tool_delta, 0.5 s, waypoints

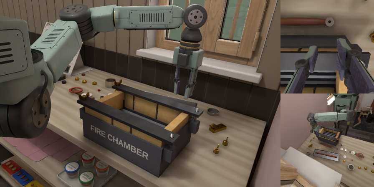R 165 288 689, -1 100 0, 82 0 -58, 32. Base. Camera 463, 2 41 91, 100 -6 0

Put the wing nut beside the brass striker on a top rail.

R545659583499501500500 B500500500
